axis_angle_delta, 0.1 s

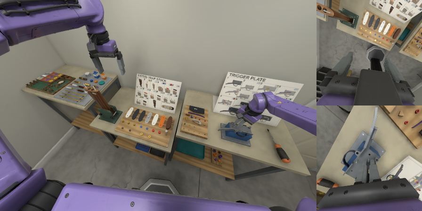R 504 -447 960, 0 0 -100, 80 61 0, 9. L 545 263 1257, 0 0 -100, 0 -100 0, 94. Base. Camera 127 7 1529, 64 6 -77, 9 -100 0

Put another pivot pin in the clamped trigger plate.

right position: 0.0 0.3 1.2; rotation: 0.00 -0.01 1.00 0.5; gripper: 1.0
left position: 0.0 0.0 0.0
base: 0.0 0.0 0.0
